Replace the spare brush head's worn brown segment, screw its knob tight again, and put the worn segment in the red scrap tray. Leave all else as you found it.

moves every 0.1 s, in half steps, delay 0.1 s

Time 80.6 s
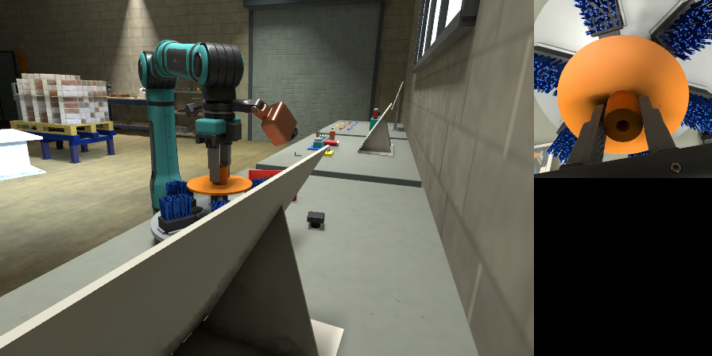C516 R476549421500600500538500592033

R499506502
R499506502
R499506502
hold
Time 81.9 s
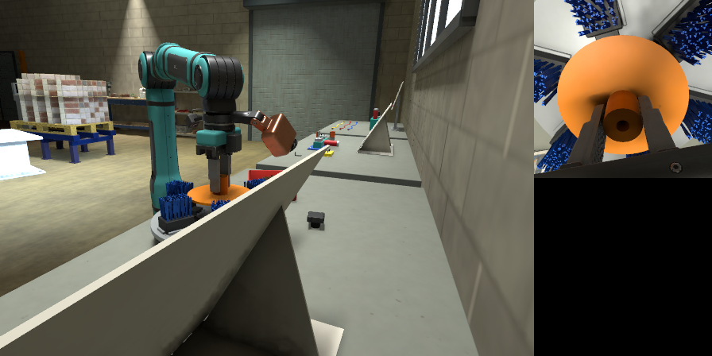C516 R476555421500600500538500592033

R498540504
R498530504
R497518501
R497506501
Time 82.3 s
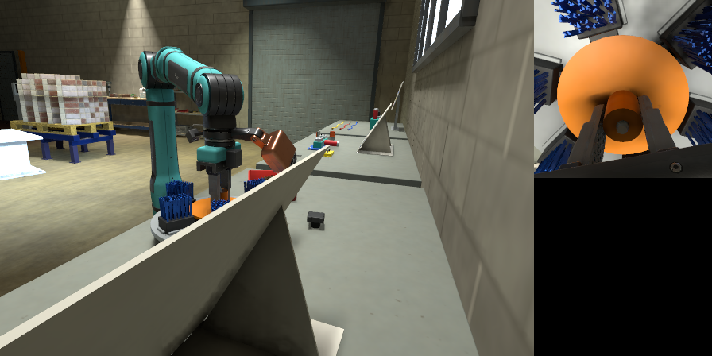C516 R476563421500600500538500592033

hold
hold
R498498504500502500530
hold
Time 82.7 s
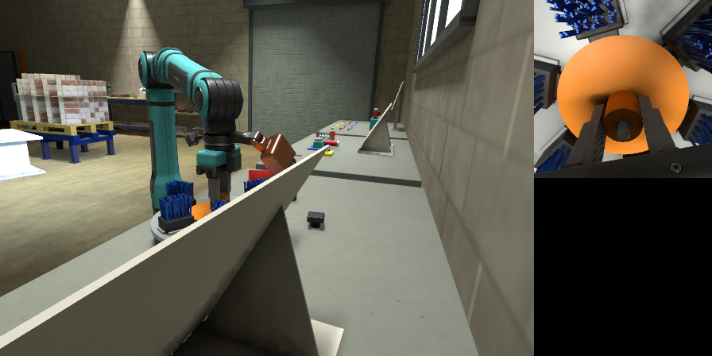C516 R476565421500600500538500592033

hold
R499498502
hold
hold
R499488502
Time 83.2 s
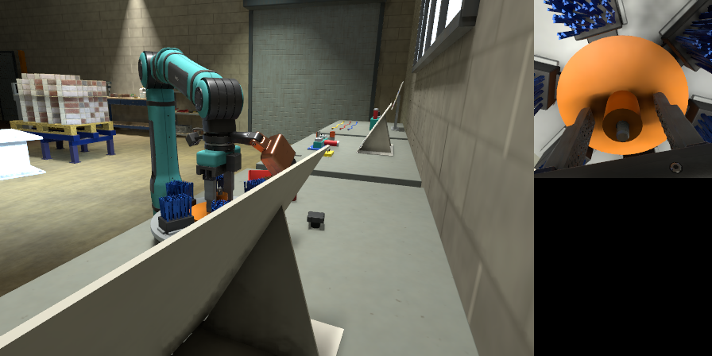C516 R476565421500600500539500592063

R499476502
R499446502
R503422504
R518420509500498500500
